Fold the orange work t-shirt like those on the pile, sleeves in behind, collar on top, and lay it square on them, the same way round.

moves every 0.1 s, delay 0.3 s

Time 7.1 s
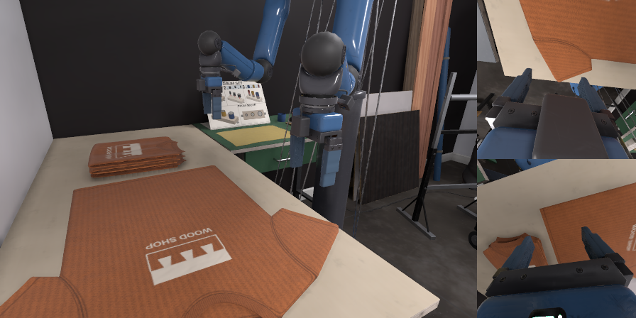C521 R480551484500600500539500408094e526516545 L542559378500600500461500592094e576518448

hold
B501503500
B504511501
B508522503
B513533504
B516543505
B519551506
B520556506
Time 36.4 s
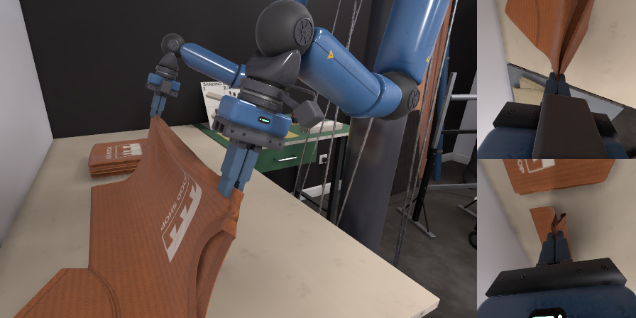C521 R435550472468593484584536542006e529520493 L502550337468593484584536542007e583521390

R511510505 L512510506500500501500
R512510506499500501500 L512510506
R512510506499500501500 L512510505499500501500
R512510506499500502500 L513511506499500502500
R513511507 L514511507499500502500
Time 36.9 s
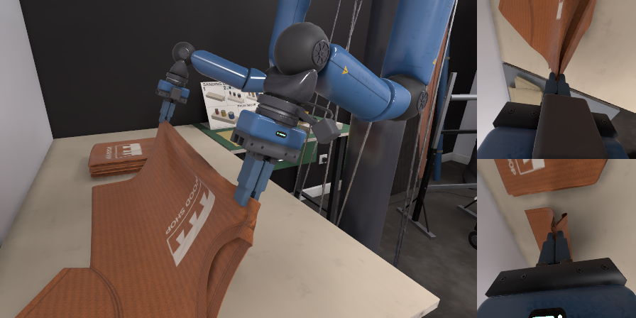C521 R441556475466593483583538542006e538522495 L508556340467593483583537541007e590522395

R514512507 L513511506
R513512506499500502500 L513511506499500502500
R512512506 L513512506
R513512507499501502500 L513513506499500501500
R513512506 L513513506499500502500
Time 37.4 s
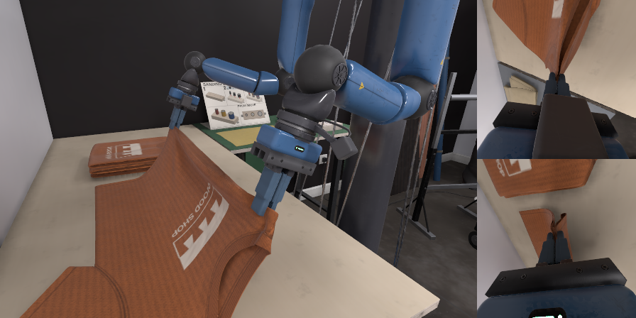C521 R448562478464591481582541541006e548523496 L515562343463591482582541541007e599523401

R512512506500500502500 L513512506499500502500
R508507504 L508507504
R503502502
hold
hold
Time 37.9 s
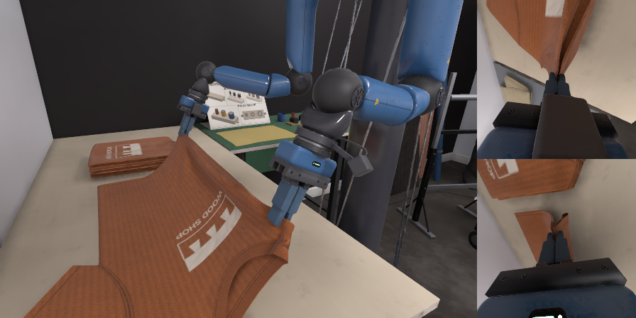C521 R454568481461590481581543540006e557522497 L521568346461590480581543540007e607522407

L500500500
hold
hold
hold
hold
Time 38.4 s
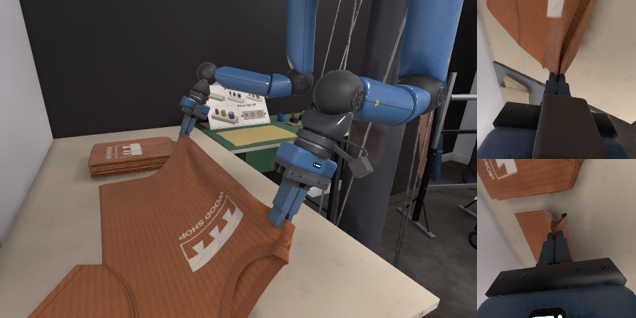C521 R454569481461590481581543540006e557522497 L521569346461590481581543540007e607522407

hold
hold
hold
hold
hold
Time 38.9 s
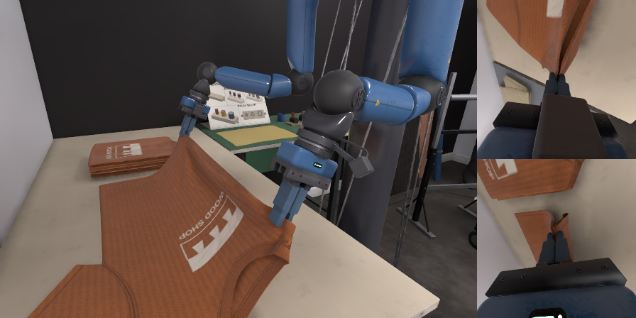C521 R454569481461590481581543540006e557522497 L521569346461590480581543540007e607522407

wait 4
R502502500 L503502501
R504504501500500499500 L505504502
R506506503 L506506503501500499500
R507507504500500499500 L507507504
R509508504501500498500 L509509504501500498500
R509509505501500497500 L510509504501500498500
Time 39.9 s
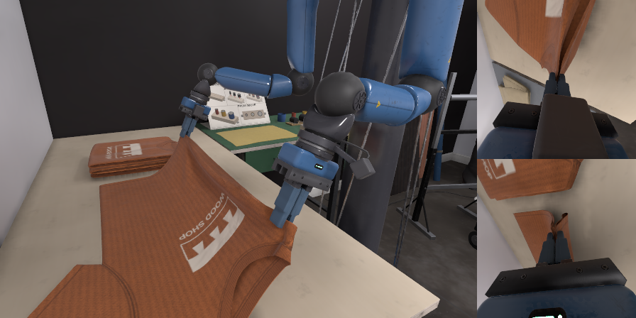C521 R455570482462590481581543540006e558522497 L522570347461590481581543540007e608522408

R510511505501500497500 L510510505501500497500
R511511505502500497500 L510511505501500497500
R511512506502500497500 L511512505502500497500
R512512506502500497500 L512513506502500496500
R512513506502500497500 L512513506502500496500
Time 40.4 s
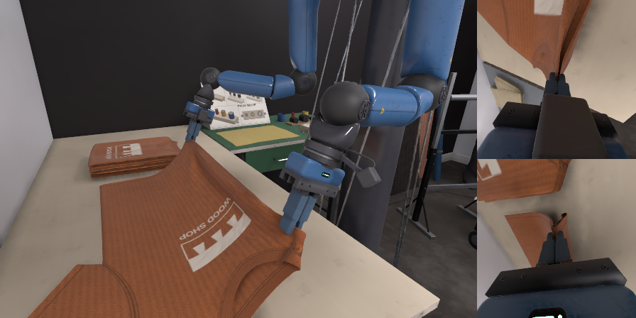C521 R460575484466592482583538541006e561522496 L527575350465592483583539541007e610521410

R513514506502500496500 L513513506502500496500
R513514506502500496500 L513514506502500496500
R513514506502500496500 L513514506502500496500
R513514507502500495500 L514514506502500495500
R513514507502500495500 L514514507502500495500
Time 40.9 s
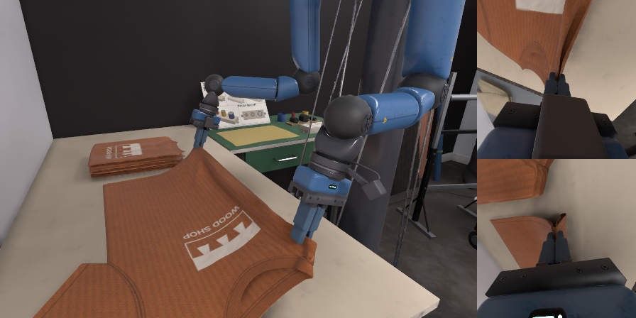C521 R467583487472595486585531542006e563521496 L534583353472595487585531542007e612521412

R513514506503500495500 L513514507502500495500
R513513506503500495500 L513513506502500495500
R513512507503500494500 L513511506503500495500
R513511507503500494500 L513511506503500494500
R512510506503500495500 L512510506502500494500
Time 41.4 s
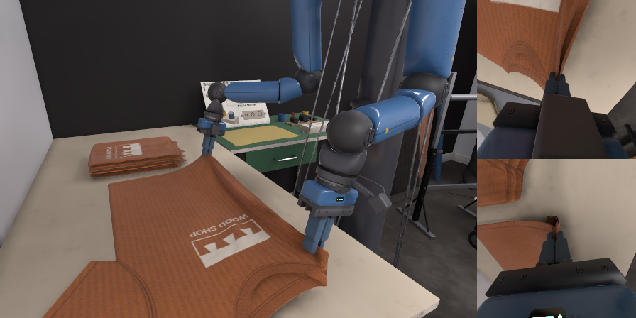C521 R474591491481598490587521544006e564521496 L541591357481598491588521543006e613520413

R512509506502500495500 L512509506502500494500
R512508506502500495500 L512509506503499495500
R511507505503500495500 L511507505503500495500
R510506505503500495500 L510506505502500495500
R509505504502500495500 L509505504502500496500
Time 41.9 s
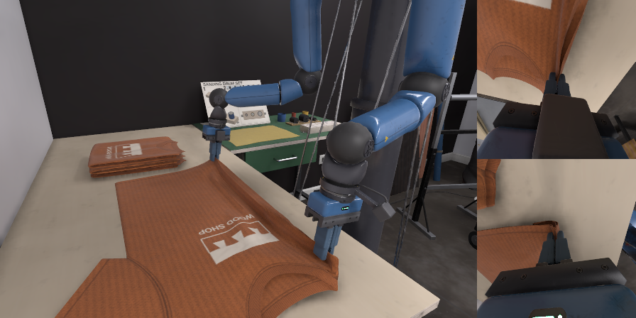C521 R481597495491599495589510544006e564521496 L548597360491600496589510544006e613520413

R508505504502500496500 L508505503502500496500
R506504503502500497500 L506504503501500497500
hold
R501500501 L502500501
hold
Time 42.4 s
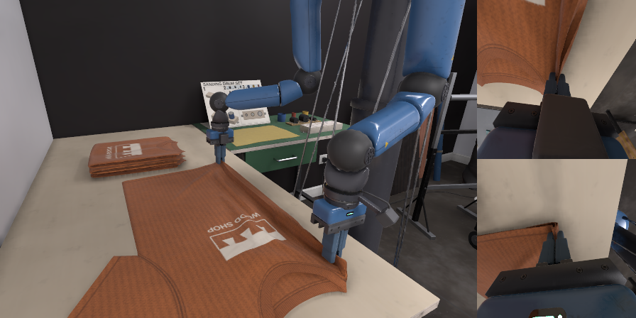C521 R486600497500600500589501545006e564521496 L553600362499600500590501545006e612520413

hold
hold
hold
L499500499
hold
hold
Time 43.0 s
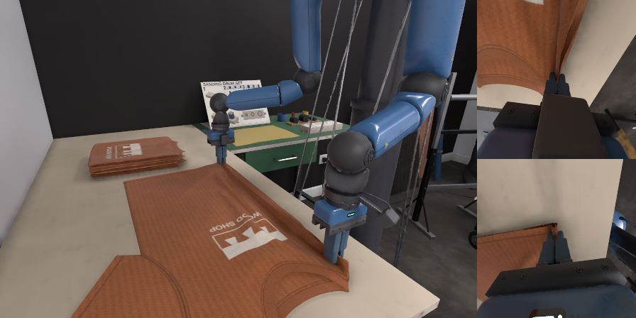C521 R487600497500600500589500545006e564521496 L554600363500600500590501544006e613520413

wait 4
R500499500500500500510 L500499500500500500510
R501499500 L501499501
R503499501500501501522 L503500502501500499522
R503500502 L504500502
R504500502500500500522 L504499502500500500527
R505499502500500499500 L505499502500500499500
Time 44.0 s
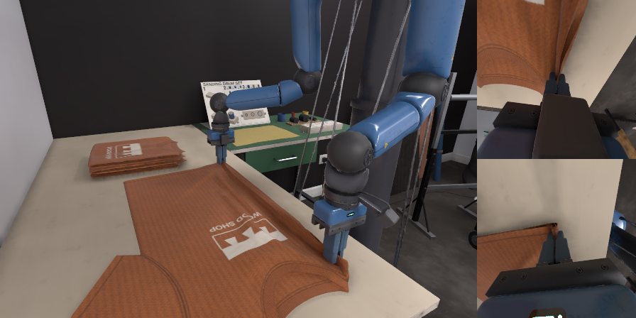C521 R487600497500600500589500545011e565521496 L554600363500600500590500544007e613520413

R505499503500500498508 L505499502501500498508
R505498503 L505498503
R505496502501500499504 L505496503500500500503
R505494502501500499500 L504494502500500499500
R503490501501500499504 L503491501501500498505
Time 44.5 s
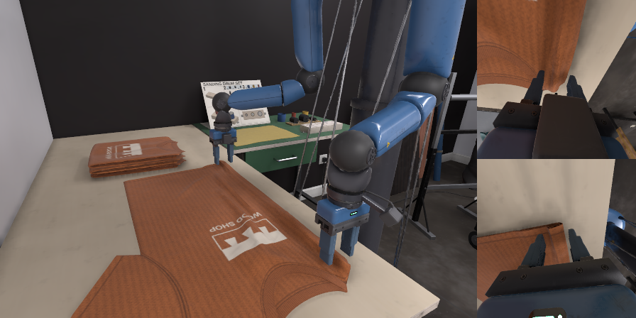C521 R489600499501600500590499544048e566521495 L556600364502600501590498544049e614520414

R502486501 L502486501
R500483501500500499504 L501483500500500500503
R499482500 L499481499
R496481498500500500500 L496481498
R493482496500500501500 L493482497
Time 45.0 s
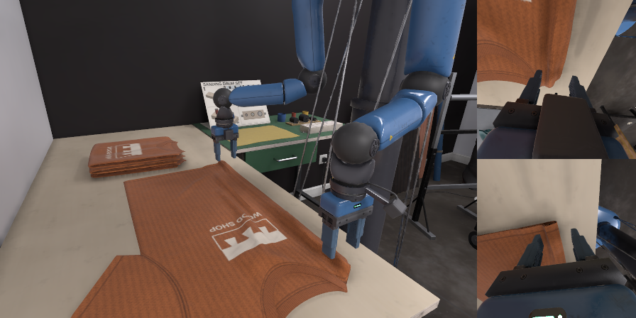C521 R491594500503600501590497544060e568521495 L558594365503600502590496544060e615519415

R491484495499500502500 L491485496499500501500
R494491497 L494491497
hold
hold
L500500500
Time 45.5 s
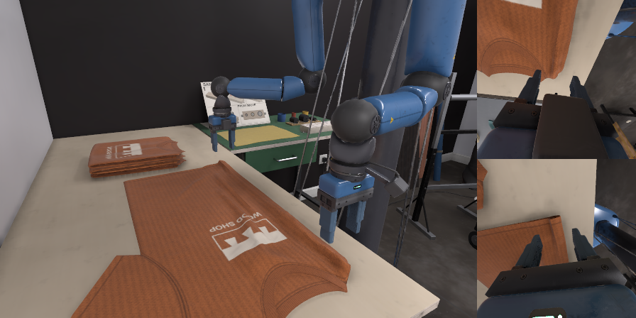C521 R488585498501600500590499544060e567521496 L555585363502600501590498544060e614520414

R499500500500500500503 L499500500500500500503
R497500499 L498500499
R495500497500500500504 L495500497500500500504
R492500495 L491500495
R488500494500500500506 L488500494500500501503
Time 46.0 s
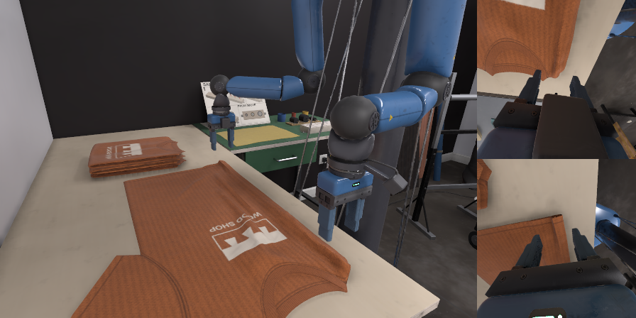C521 R487585498501600500590499544060e566521496 L555585363502600501590498544062e614520414

R483500492 L483500492
R479499490500500500503 L480500490
R476500488 L477500489
R474500487 L474500488500500500504
R473501486 L472501486
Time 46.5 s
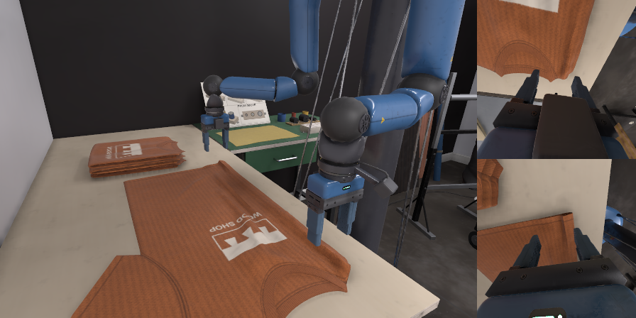C521 R480585494501600500590499544069e559522497 L547585359501600501590498544067e608521409

R471503485 L471503485
R469505485 L471504485500500501500
R469505484 L470505485
R469506484500499501500 L469507485
R469507484 L469508485
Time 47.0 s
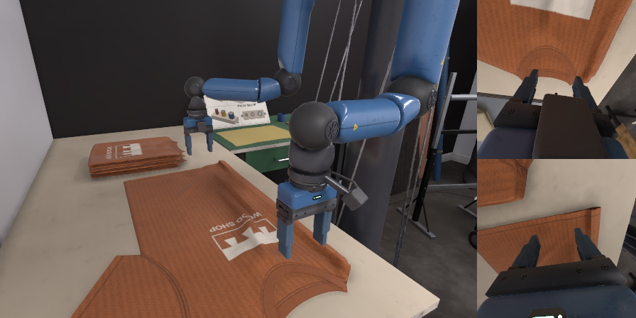C521 R464586486501600501590498544069e542522495 L531586351501600501590499544071e595523398

R469508485 L470508485
R470509486 L471508485
R472509486 L473509486499500501500
R474509487 L475510488
R477509488 L477509489
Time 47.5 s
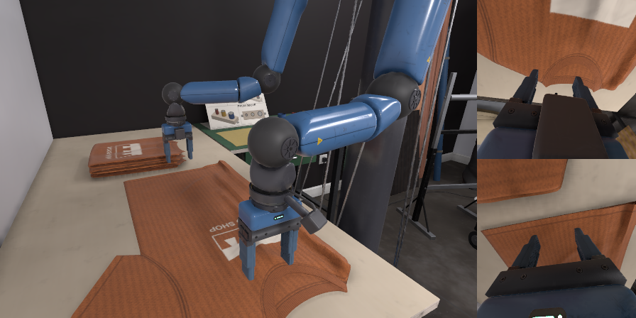C521 R447591477501600501589499545069e524519491 L515591343501600501590499544071e579520387

R480509490499500501500 L480508490500500501500
R483509492 L484509492
R487508493 L487509494
R491507495 L491507496
R495507498 L495506497
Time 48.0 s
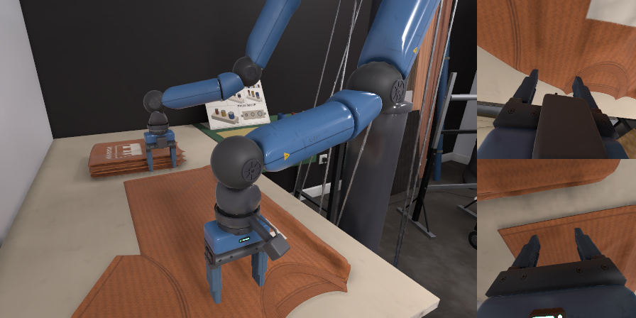C521 R435597471501600500589499545069e508512487 L503597337500600501590500544071e566515379

R498506499 L498506499
R500504500 L500505500
R501503500
R500502500 L500502500
L500501500
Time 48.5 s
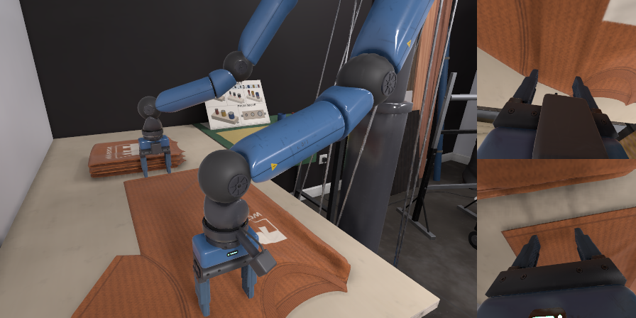C521 R432600469500600500589500545069e503509486 L500600335500600500590500544071e562512376

hold
hold
hold
R501501501 L501501500
R501502501 L501502500
R501503500 L500503500
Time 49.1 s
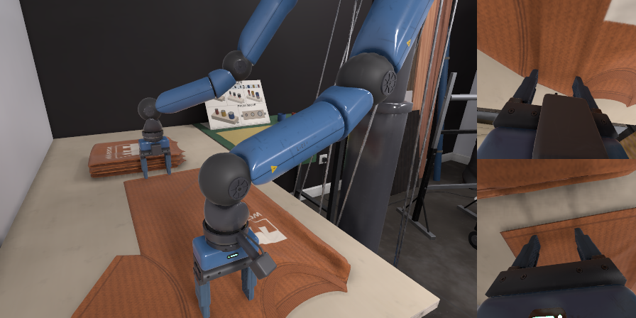C521 R432601469500600500589500545069e503509485 L500601335500600500590500544071e562512376

R500504500 L500504500
R500505500 L500504500
R500505500 L500504500
R500504500 L500504500
R501502500 L500502500
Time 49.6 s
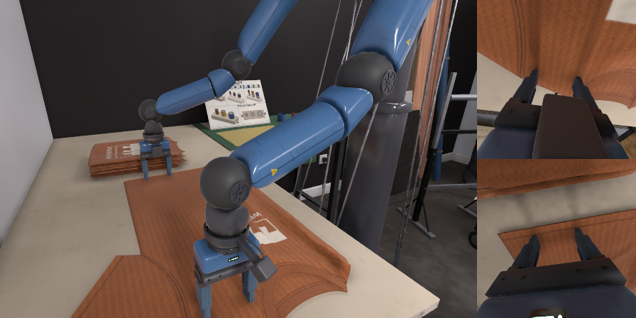C521 R432603469500600500589500545069e501508485 L500603335500600500590500544071e561511375

hold
hold
hold
R500501500
R500502500 L500501500
L500502500
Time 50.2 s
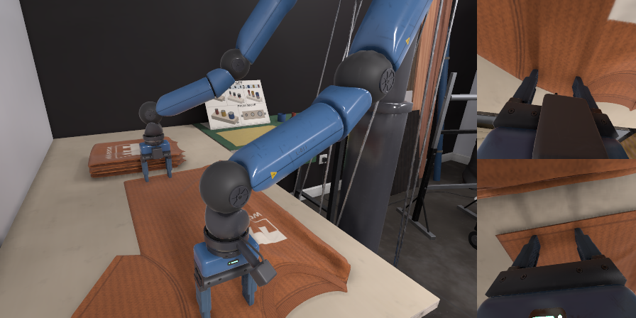C521 R432604469500600500589500545069e501508485 L500604335500600500590500544071e560511375

R501502500
hold
R500503500
L500502500
hold
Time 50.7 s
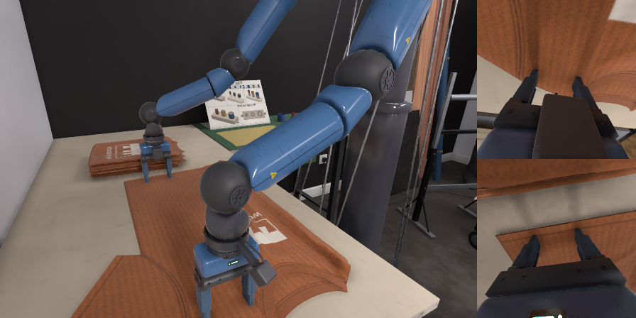C521 R432604469500600500589500545069e500507485 L500604335500600500590500544071e560511375

hold
hold
R501503500500501500495 L501502501500500500494
R502502501
R503502501500500500490 L502503501500500500490
R503503501 L504502502
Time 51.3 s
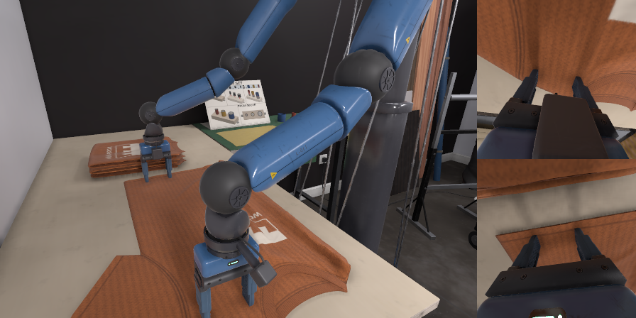C521 R432604469500600500590500544069e500507485 L500604335499600500590500544071e560511375

R503503502500500500495 L505502502500499500490
R504503502 L503502501500499500494
R504503502500500500495 L503503502500500500490
R504503502 L503503502
R504504502500500499495 L503502502500500499494
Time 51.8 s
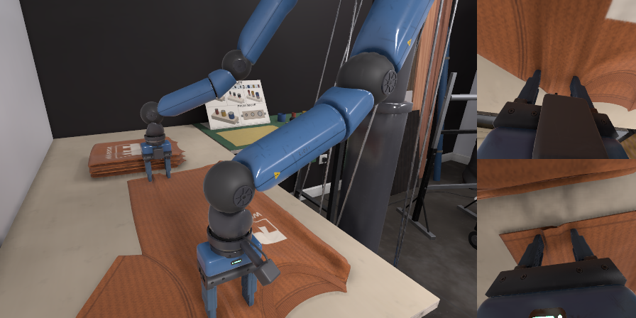C521 R433604470499600500590501544054e502509485 L501604336499600500589500545055e562512376

R504504502 L503503502
R504504502500500500495 L503503502500500500495
R505504502 L504503502
R505505502500500499495 L504503502500500500495
R505505502 L504503502
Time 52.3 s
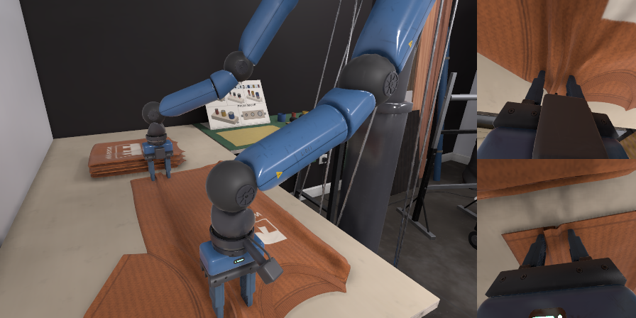C521 R434604470499600500590501544039e504510486 L502604336500600500589500545040e563513377

R504504502500500500495 L503503502500500500495
R505504502 L503503502
R505505502501500499495 L503503502500500499495
R505504502 L504503502
R505504502500500499495 L504503502500500500495
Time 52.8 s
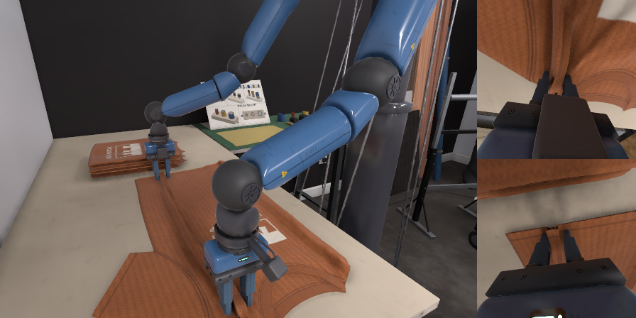C521 R436604471499600500590501544029e506511487 L504604337499600500589501545030e565514378

R505504502 L504503502
R505504502500500500495 L503503502500500500495
R505504503 L504503502
R505504503500500499496 L504503502500501499495
R505504502 L504503502
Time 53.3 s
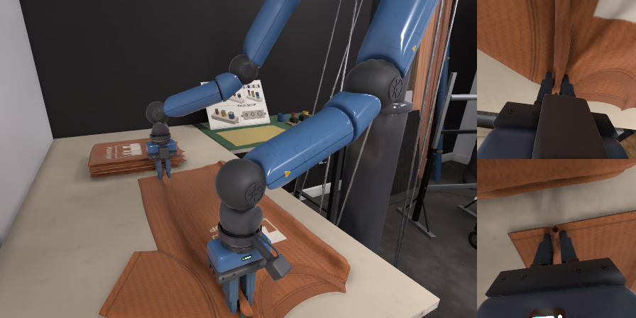C521 R437604472499600500590501545014e508512487 L505604338499600500589501545015e567515379

R504504502500500499497 L503503502500500500497
R504504502 L503503502
R504504502 L503503502
L503503501
R503505501
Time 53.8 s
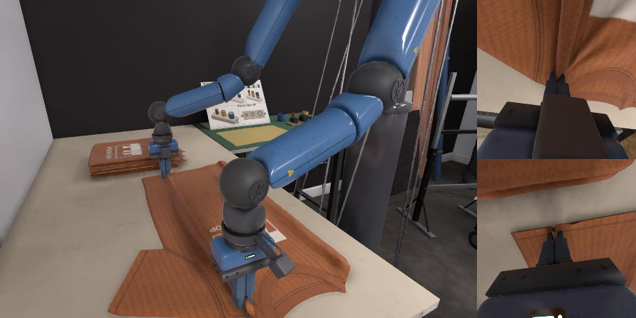C521 R438604472499600500590501545006e510513488 L506604338499600499589501545006e568516380

L502503501
hold
R503504501
hold
hold
R503505501
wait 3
R503504501
hold
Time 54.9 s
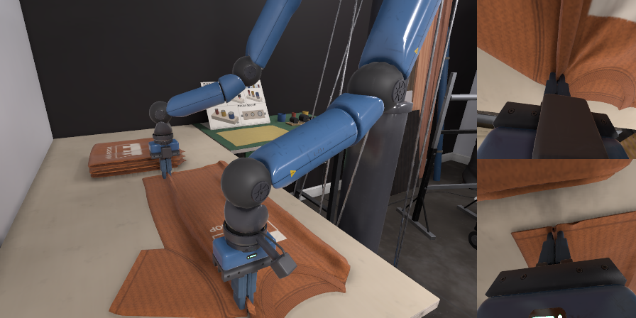C521 R439604473499600500590501545006e510513488 L507604339499600499589501545006e569516380

hold
R502505500
hold
R502504501
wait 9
R502505500
hold
R502504501
hold
hold
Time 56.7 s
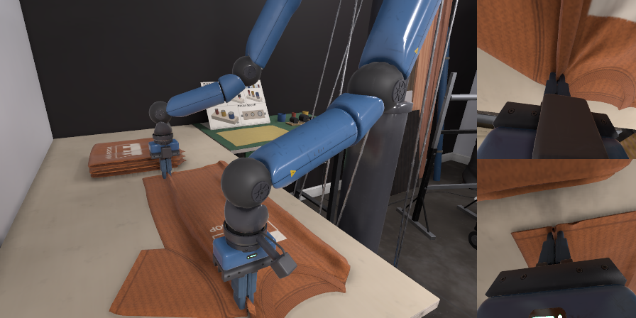C521 R439604473500600500590501545006e510513488 L507604339499600499589501545006e569516380

hold
hold
hold
R502505500
hold
hold
R502504501
hold
hold
hold
hold
hold
hold
hold
hold
R502505500
hold
R502504501
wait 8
R505500501 L501498501501500499500
R507496502501500500500 L501494501
R505491502501500500495 L501490501
R504487502500500501500 L503487501499500501500
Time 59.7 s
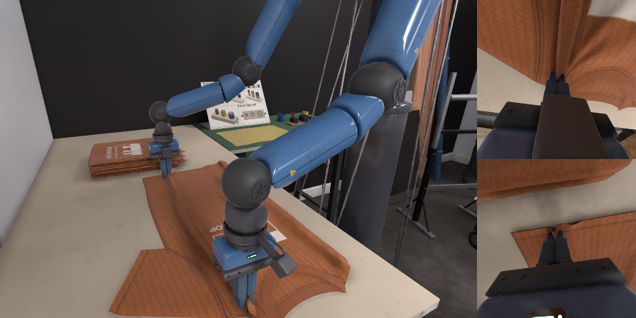C521 R439604473500600500590500545006e511514488 L507604339499600500589501545005e569516380

R505484502499500501500 L504485502
R505483502499500501500 L505483503499500501500
R505482503499500502500 L505482502499500502500
R506482503 L506482503
R506481503499500502500 L506481503499500502500
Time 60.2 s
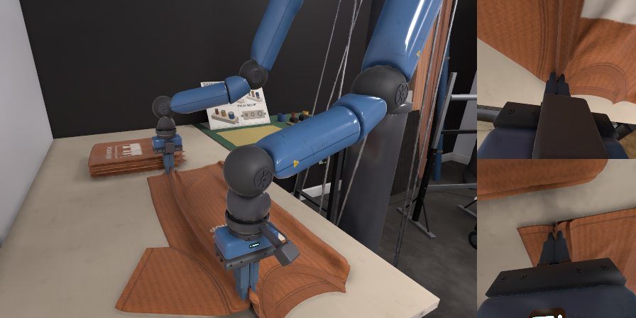C521 R442598474499600500590501545004e518517490 L508598340499600499589501545005e574518384

R507480504499500502500 L507480503499500502500
R509479504499500502500 L509479504499500502500
R509479505499500503500 L509478504499500503500
R510479505499500503500 L510479505499500503500
R511479505498500503500 L511480505499500502500
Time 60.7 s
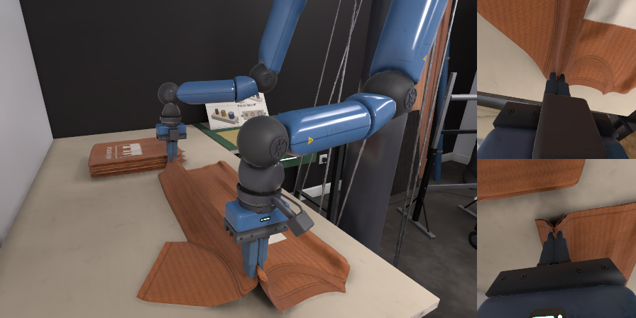C521 R445587475495600498589505545004e527520492 L512587341495600497589506545005e581520388

R511480506498500503500 L511480505499500502500
R511481506499500502500 L511480505499500503500
R511482505499500502500 L512482506499500503500
R511482505499500503500 L512483506499500502500
R512483506499500503500 L512483505498500502500
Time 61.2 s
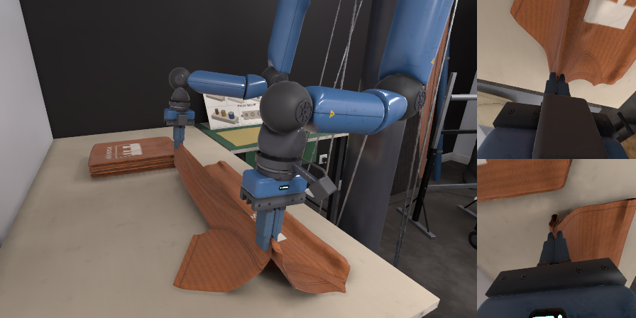C521 R451576479489599495589512544004e537522494 L517575344490599495589511544005e589522394

R512485506499500502500 L512484505499500502500
R512486506499500502500 L512486506499500502500
R511488506499500502500 L511488505499500502500
R510489505499500502500 L510489505
R509490504 L509490504499500501500
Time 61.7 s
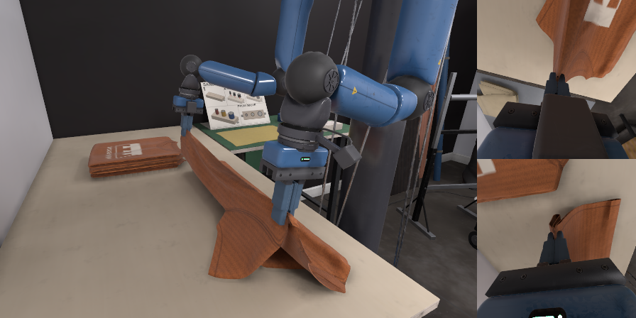C521 R458566482485599493588516544004e545522496 L524566347485599493588516544005e596523399

R507492503499500501500 L508493504499500501500
R506494503499500501500 L506494503500500501500
hold
L501499501
R500500500
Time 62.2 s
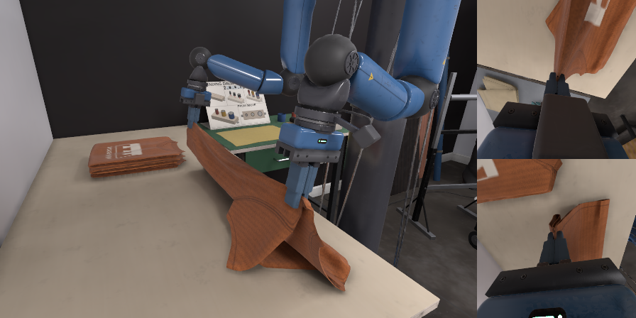C521 R463561484483598492588519544004e550523496 L529560350483598491588519544005e601522402

hold
hold
R500500500500500501500
hold
hold
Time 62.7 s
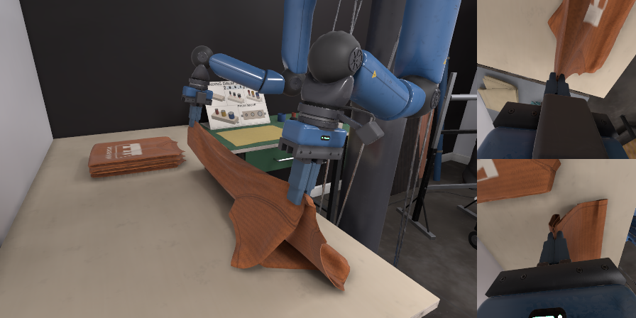C521 R463560484482598491588520544004e551523496 L529560350482598492588519544005e601522403

B494500500
B482500500
B468500500
B462500500
B466500500
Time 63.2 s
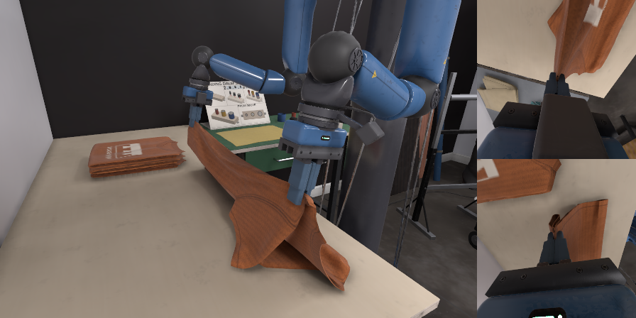C521 R464561485482598492588520544004e554523498 L530560351483598492588519544005e604522404

L504498502499500501500 B481500500
L497501498
hold
hold
hold
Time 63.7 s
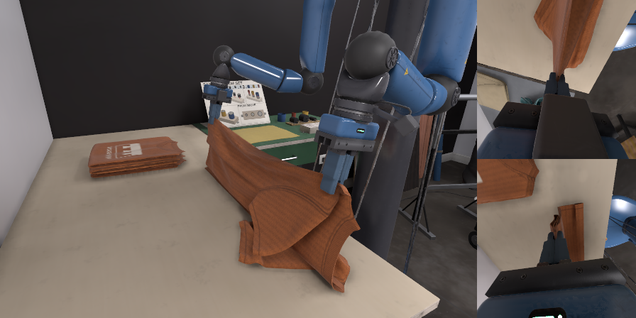C521 R482559493480598491587522544004e567523504 L548559359481598490587521544005e617522411

hold
hold
hold
hold
hold
